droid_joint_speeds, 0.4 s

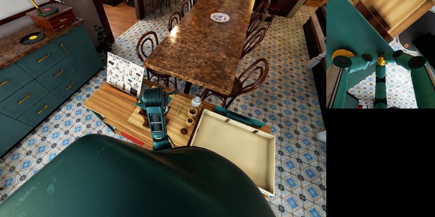R joints -51 18 134 -16 -109 -169, 341 270 367, 7 4 -100, -87 -48 -8, 12, tips 0 -14 151, 13 7 151, -12 7 151. Torso joints 834. Base. Head 38 59. Camera 83 42 934, 41 32 -85, 62 -79 0

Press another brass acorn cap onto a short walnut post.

[-0.01, -0.06, -0.03, 0.00, 0.09, 0.03, 0.91, 0.000, 0.000, 0.000, 0.000, -0.002, 0.000, 0.000, 0.000, 0.000, 0.000, 0.000, 0.000, 0.000, 0.00, 0.00]
